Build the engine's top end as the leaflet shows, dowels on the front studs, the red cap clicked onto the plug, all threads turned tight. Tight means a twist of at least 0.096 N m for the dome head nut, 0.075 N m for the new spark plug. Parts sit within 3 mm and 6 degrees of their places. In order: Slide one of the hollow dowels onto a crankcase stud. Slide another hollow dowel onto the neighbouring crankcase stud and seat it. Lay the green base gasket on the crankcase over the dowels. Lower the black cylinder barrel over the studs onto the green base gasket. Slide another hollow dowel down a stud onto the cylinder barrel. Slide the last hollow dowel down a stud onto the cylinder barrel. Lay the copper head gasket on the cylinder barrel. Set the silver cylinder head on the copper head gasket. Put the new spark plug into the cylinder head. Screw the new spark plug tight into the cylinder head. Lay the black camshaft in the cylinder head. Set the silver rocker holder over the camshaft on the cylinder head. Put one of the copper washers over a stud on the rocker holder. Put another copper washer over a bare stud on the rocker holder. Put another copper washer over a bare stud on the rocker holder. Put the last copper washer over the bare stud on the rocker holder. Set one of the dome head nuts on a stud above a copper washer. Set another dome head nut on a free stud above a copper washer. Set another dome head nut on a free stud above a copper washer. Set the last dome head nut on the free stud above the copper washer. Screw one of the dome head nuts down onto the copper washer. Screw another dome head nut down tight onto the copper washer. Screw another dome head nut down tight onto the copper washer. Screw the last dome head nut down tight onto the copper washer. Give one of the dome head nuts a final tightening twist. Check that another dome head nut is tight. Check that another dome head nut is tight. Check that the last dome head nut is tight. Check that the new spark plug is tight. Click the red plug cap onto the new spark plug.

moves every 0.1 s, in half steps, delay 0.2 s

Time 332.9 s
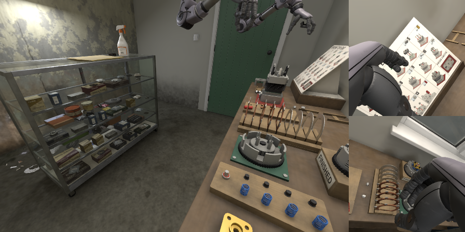C527 R569488430500600500557500418024t515527624i522566626m505566625r489541566l473538560e515472512 L699488520500600500443500582096t515512623i526394624m505394626r489460566l473462559e642472599

hold
hold
hold
hold
hold
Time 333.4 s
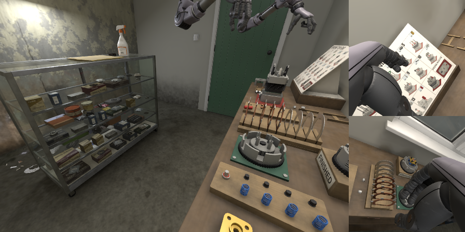C527 R565488429500600500555500416024t515527624i522566626m505566625r489541566l473538560e513472513 L697488516500600500445500583096t515512623i526394624m505394626r489460566l473462559e642472597

R500508500e500508500 L500508500e500508500
R500520500e500520500 L500520500e500520500
R500536500e500534500 L500534500e500534500
R500546500e500540503 L500546500e497540500
R500550500e499542504 L500550500e496542502
R499548502e499542504 L500548500e496542502
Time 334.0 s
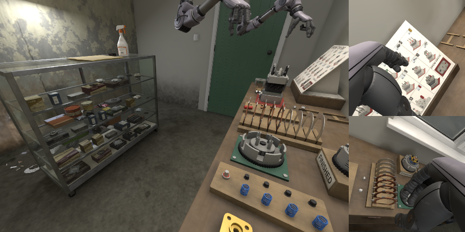C527 R565495429500600500555500416024t515527624i522566626m505566625r489541566l473538560e513479513 L697495516500600500445500583096t515512623i526394624m505394626r489460566l473462559e641479598

R500542500e500542500 L500542500e500542500
R500540500e500542500 L500542500e500542500
R500540500e500542500 L500542500e500542500
R500540500e498540499 L500540500e500540500
R500540500e498540499 L500538500e500540500
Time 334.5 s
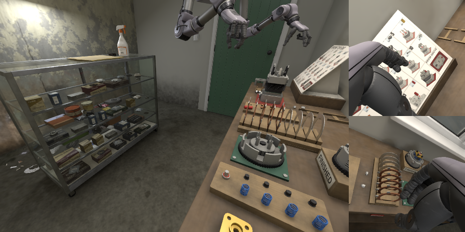C527 R565506429500600500555500416024t515527624i522566626m505566625r489541566l473538560e513488514 L697506516500600500445500583096t515512623i526394624m505394626r489460566l473462559e641488598

R500538500e500540497 L500536500e503542500
R500526500e501540493 L500526500e507540498
Re501524493 L500512500e504524498
R501502498
hold
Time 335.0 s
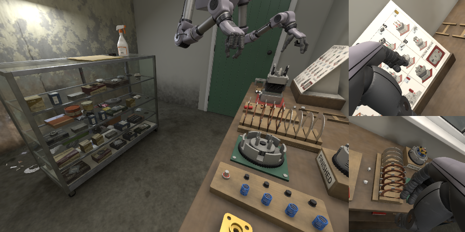C527 R565515429500600500555500416024t515527624i522566626m505566625r489541566l473538560e513500513 L697515516500600500445500583096t515512623i526394624m505394626r489460566l473462559e642500597

hold
hold
L496502499498504499500t500499500i500504501m500501500
L491502498498508499500t500495501i499507501m500504500
L483500496496512499500t500492502i499509501m500508500
L475500493493518497500t500490501i499510500m500510500
